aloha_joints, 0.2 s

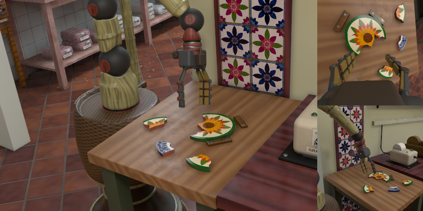R joints 1 -5 10 127 -30 43 32, 450 -100 72, 14 -34 -93, -22 -93 31, 102. Torso joints 47. Camera 1159 -1256 740, -54 72 -44, 83 55 -11
[0.019, -0.083, 0.182, 2.210, -0.519, 0.745, 0.555, 0.77, 0.047]

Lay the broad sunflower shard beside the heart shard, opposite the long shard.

[0.060, -0.144, 0.199, 2.264, -0.532, 0.712, 0.701, 0.77, 0.047]
